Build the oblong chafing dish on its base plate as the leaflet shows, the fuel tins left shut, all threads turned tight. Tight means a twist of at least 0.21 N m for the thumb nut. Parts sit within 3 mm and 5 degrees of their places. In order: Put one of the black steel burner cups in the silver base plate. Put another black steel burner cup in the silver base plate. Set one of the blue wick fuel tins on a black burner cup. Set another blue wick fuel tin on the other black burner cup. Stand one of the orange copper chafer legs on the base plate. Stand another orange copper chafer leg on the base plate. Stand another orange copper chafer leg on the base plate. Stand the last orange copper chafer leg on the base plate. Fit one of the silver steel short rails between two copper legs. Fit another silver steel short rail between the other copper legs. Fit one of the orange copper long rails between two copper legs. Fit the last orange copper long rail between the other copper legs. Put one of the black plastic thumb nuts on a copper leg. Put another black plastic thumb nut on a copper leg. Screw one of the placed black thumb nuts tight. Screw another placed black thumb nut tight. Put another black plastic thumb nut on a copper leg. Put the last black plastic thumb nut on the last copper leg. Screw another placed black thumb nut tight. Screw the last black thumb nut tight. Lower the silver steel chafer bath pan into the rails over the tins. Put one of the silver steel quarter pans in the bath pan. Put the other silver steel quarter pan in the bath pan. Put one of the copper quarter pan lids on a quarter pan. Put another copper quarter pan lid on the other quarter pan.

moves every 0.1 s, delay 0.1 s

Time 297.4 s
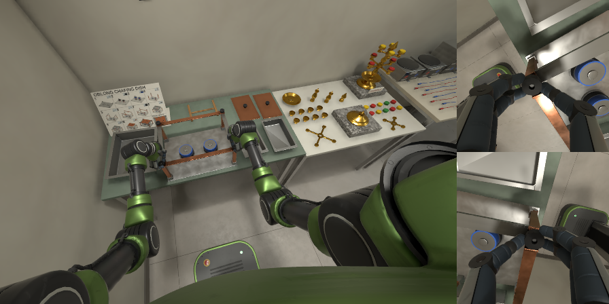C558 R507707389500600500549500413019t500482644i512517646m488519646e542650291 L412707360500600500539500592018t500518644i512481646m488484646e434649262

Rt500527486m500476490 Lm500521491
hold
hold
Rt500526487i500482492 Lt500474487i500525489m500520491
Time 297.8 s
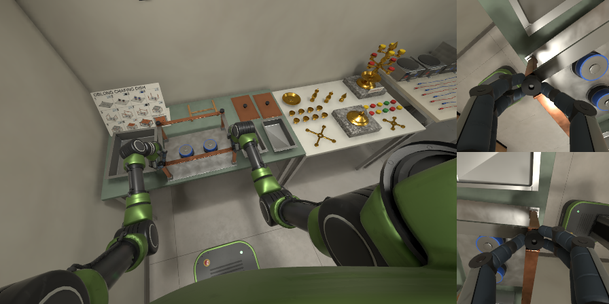C558 R508707389500600500546500411019t500482644i512516645m488519646e542650291 L412707360500600500540500591018t500518644i512481646m488484646e434649263

R499499498t500513495i500491497m500488496 Lt500487495i500513496m500510497
R499499498500498500500t500499500i500500501m500500501 L499498500500499500500t500501500i500500501m500500501
R498499498500491500500t500498500i500501500m500502500 L499498500500492500500t500502500i500498500m500498500
R499499498500481500500t500498500i500502500m500503500 L499499500500482500500t500503500i500498500m500497500
R499500498500466500500 L499500499500465500500i500498499
R499499498500455500500m500501500 L499499499500453500500
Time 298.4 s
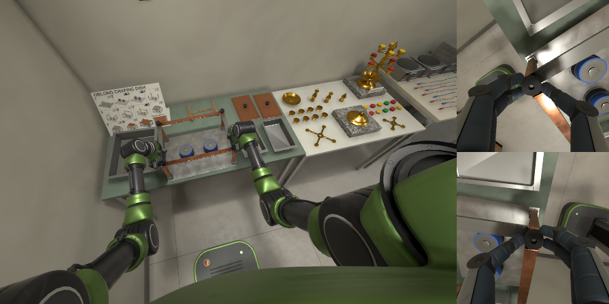C558 R507707389501600500562500421026t500478645i512520646m488522646e543650292 L412707361500600499524501597025t500521644i512478647m488480646e435650262

R499499499500462501500i500500499 L500499499501461500500m500500499
L501498500502476500500
R500499499501490501500
Lt500499500
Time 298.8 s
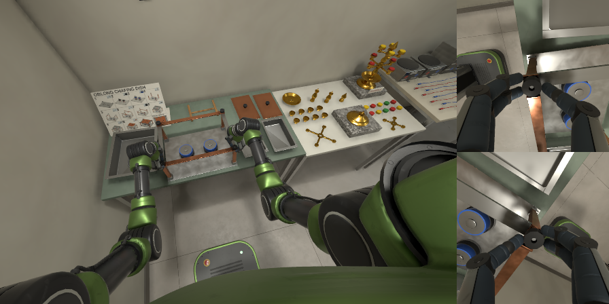C558 R507707389500600500584500445026t500478644i512520646m488522646e543649295 L412706361501600500489500599026t500522644i512477646m488479646e437651259

hold
hold
R500499499
Rt500506501i500502501m500492500 Lt500495501i500507500m500503501
Rt500503499i500498500m500497499 Lt500493501i500510500
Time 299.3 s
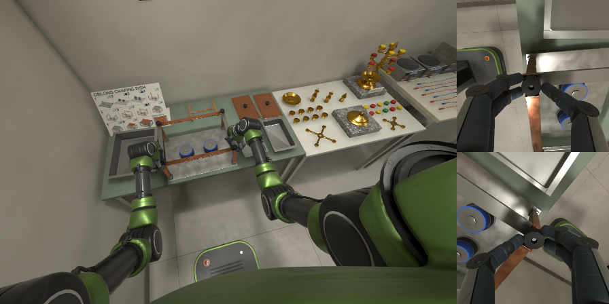C558 R507707389500600501584501446025t500479645i512520646m488521646e543649294 L412707361501600501488500599024t500520644i512478646m488480646e437651259

Rt500511496i500491498m500491497 Lt500501501i500506500
Rt500512495i500489497m500490496 Lt500496499i500503499m500504499
Rt500513495i500490497m500489496 Lt500484492i500512495m500513495
Rt500516494i500488496m500488496 Lt500472485i500521491m500521491
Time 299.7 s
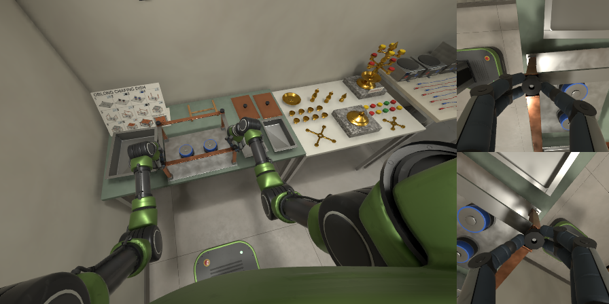C558 R507707389500600501584500446021t500481644i512519646m488519646e543649295 L412706361501600500489500599021t500519645i512481647m488482646e437651259

R500498499500507500500t500518492i500486495m500485495 L500500499500508500500t500471484i500523490m500522490
R501498498500519500500t500521490i500483494m500483494 L500499498500521500500t500471484i500524489m500523490
R501498498500532500500t500520491i500484494 L500499498500534500500t500475487i500522490m500521491
R501498498500542500500t500519491i500485494m500484494 L500499498500544500500t500472485i500525489m500523490
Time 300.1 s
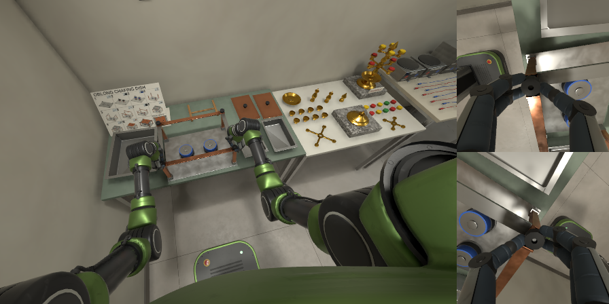C558 R507707388500600500574500433019t500482644i512518645m488518646e543650292 L412707360501600500506500600018t500517644i512481646m488483646e436650260

R501498499500540500500t500522489i500483493m500482493 L500499498501541500500
R500498499501527501500t500525487i500481492m500480492 L500499498502528500500
Rt500526486i500480491m500479491
R500498498
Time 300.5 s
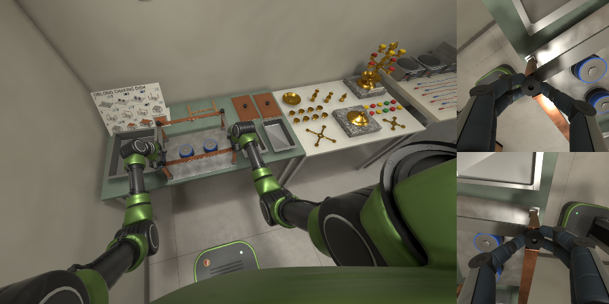C558 R507707389500600500548500412018t500482643i512517645m488519646e542651290 L412707360500600500539500592018t500517644i512481646m488483646e434649262

L500499499500503500500
hold
hold
Rt500520491i500485494m500484494 Lt500478490i500519493m500517493
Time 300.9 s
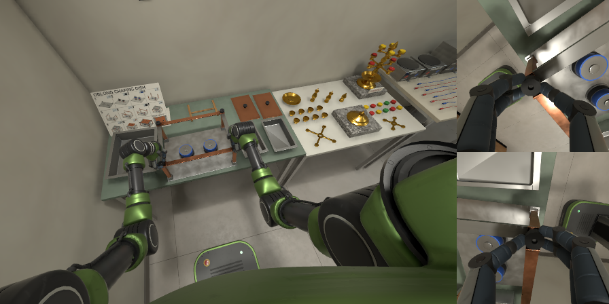C558 R507707389500600500547501412019t500482643i512517645m488519646e542651290 L412707360500600500540500592019t500517644i512481646m488482646e434649262

R500498498500499500500t500507497i500495498m500494498 L499499499501499500500t500492497i500507498m500506498
R500498498500492500500t500499500i500501500m500501500 L499499499501492500500t500501500i500499500m500499500
R500498498500482500500t500498500i500502500m500502500 L499499499500482500500t500502500i500498500m500498500
R499499498500466500500 L499499498500465500500t500502500i500498500m500498500
R499499498500455500500 L499499499500454500500
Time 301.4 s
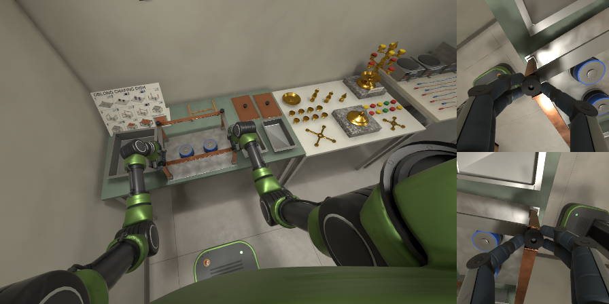C558 R507707389500600500567500425024t500479644i512520645m488520646e543650291 L412707360501600499517501599025t500521644i512478646m488480646e435650261

R500499499500462500500 L500499500501461500500m500499500
hold
R500499499501490501500t500502499 L501499499501490500500
hold
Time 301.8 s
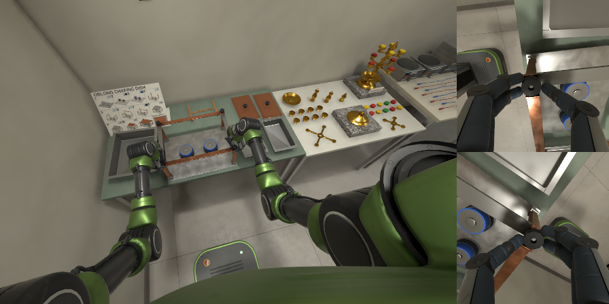C558 R507707389500600500584500446025t500479644i512520646m488521646e543649294 L412707361501600500489500599026t500521644i512478646m488478646e437651259

Rt500502499
R500499499500500500500
Rt500502500
Rt500496502i500502501m500497501 L500499499t500503501i500505500m500504500
hold
Rm500496501
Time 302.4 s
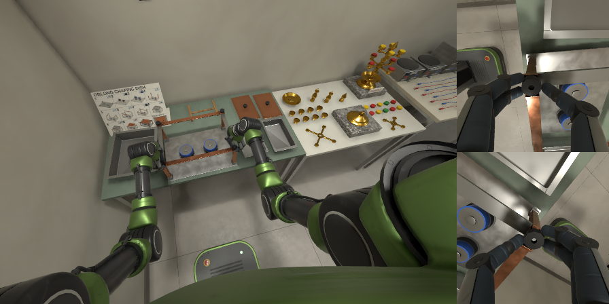C558 R507707389500600500584500446027t500476645i512522646m488520647e543649295 L412707361501600500489500599026t500523645i512480647m488480646e437651259

R500499499t500504499i500496499m500497499 Lt500495499i500504499m500503499
Rt500518494i500486496m500488495 Lt500482494i500513495m500512496
Rt500528487i500478491m500479490 Lt500472486i500522490m500521491
Rt500526488i500480492m500479491 Lt500472485i500524489m500523490
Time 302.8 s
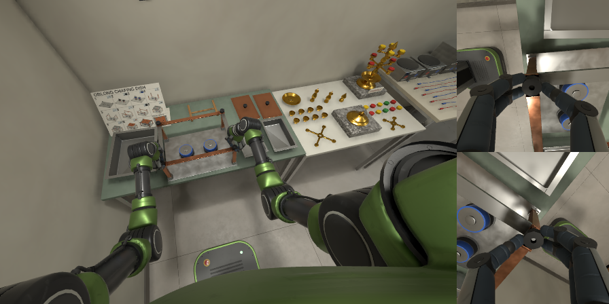C558 R507707389500600500584500446020t500481644i512518645m488518646e543649295 L412707361501600500489500599020t500519644i512481646m488482646e437651259

Rt500523489 Lt500472486i500526489m500524490
R500498499500507500500t500525488i500479492m500477490 L500498499500507501500t500473487
R500498499500520500500 L500498498500520500500
R501498499500533500500 L500499498500534500500
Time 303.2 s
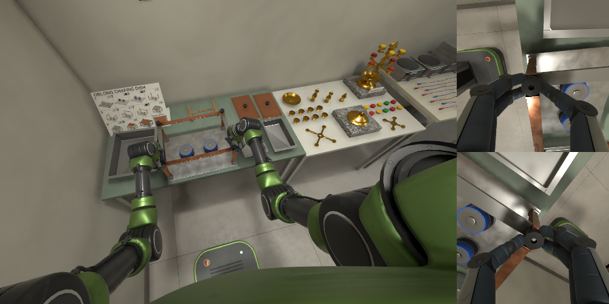C558 R507707389500600500578500437020t500481643i512518645m488518646e543649294 L412707360501600499500501600019t500518643i512481646m488484645e437651260

R501499499500543500500t500525487 L499499498501544500500
R500499499501540500500 L498498499502541500500i500527488m500520491
R498499498501527500500i500483492m500476489 L498498500502529500500
hold
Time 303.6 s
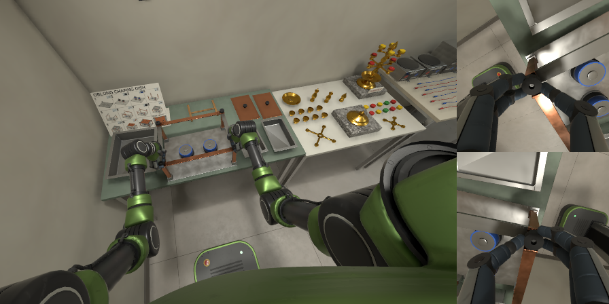C558 R507707389500600500550500413018t500482643i512515645m488519646e542650291 L412707360500600500536500593018t500518643i512481647m488485645e434650262

hold
hold
hold
R498498498t500519492i500488495m500481492 Lt500479491i500521492m500515494
Rt500507498i500496499m500493498 Lt500493498i500507498m500505499
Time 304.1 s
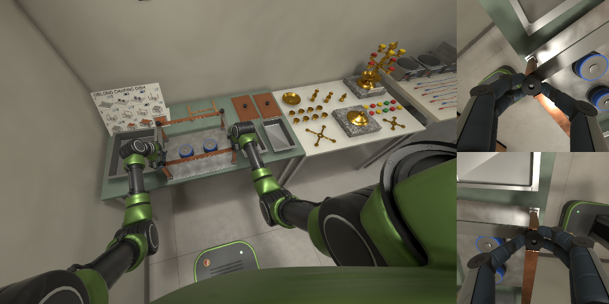C558 R507707389500600500547500411020t500481643i512516645m488520646e542650290 L412707360500600500540500592019t500519644i512480647m488484646e434649262

Rt500499500i500501500m500501500 Lt500501500i500499500m500499500
Rt500498500i500502500m500502500 Lt500502500i500498500m500498500
Rt500497500i500503500m500503500 Lt500503500i500497500m500497500
Rt500497500i500502500m500503500 Lt500504500i500496500m500497500
Lt500506501i500496500m500493500
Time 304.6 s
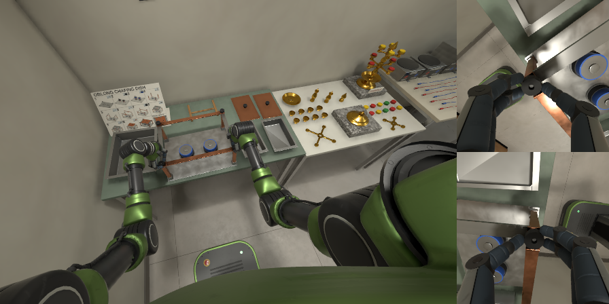C558 R507707389500600500546500411026t500478644i512520646m488523647e542650291 L412707361500600500541500591026t500522644i512477647m488480646e434649263

Rt500500499i500501499 Lm500493500
Rt500501500 Lt500503501m500493500
Lm500497501
R501497498t500501500 L501497499m500500501
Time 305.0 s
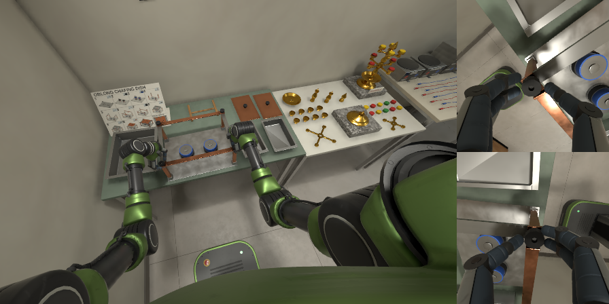C558 R507707389500600500546500411028t500478643i512521645m488524647e542651290 L412707361500600500542500591036t500527645i512474647m488473647e434649263

R501485498 L501484498m500501500
R501473498503499501500i500499500 L502469496
R501471498511494502500 L508459488500499500500
R502475496522489504500t500498501i500503501m500502500 L518459476
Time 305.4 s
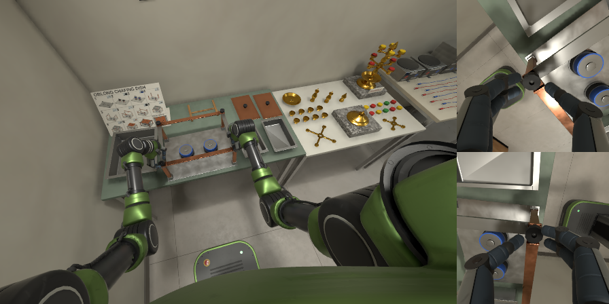C558 R507700389499600507549506413027t500478643i512520645m488524647e543651288 L413697359500600501541499591035t500527645i512474647m488474646e435650261

R504480494533484507500t500496502i500504501 L531468457499498500500
R506481492541482509500t500496502i500505501 L542479443
R507481493542485510500t500497501 L548493435500498500500
R508482494539489510500t500498501i500502501 L548504435500498500500
